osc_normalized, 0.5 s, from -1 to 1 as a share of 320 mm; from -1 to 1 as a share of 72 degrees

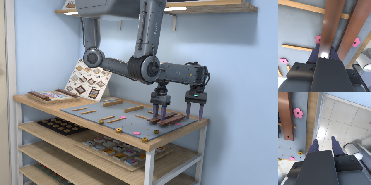R 350 -210 84, 0 1 -100, 59 -81 -1, 46. L 326 -2 32, 0 0 -100, 21 -98 0, 37. Base. Camera -591 -943 402, 62 76 -18, 78 -62 6

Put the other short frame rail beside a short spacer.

[-0.005, 0.053, 0.003, 0.000, 0.000, -0.035, 0.03, -0.003, 0.002, 0.062, 0.000, 0.000, 0.000, 0.46, 0.000, 0.000, 0.000]
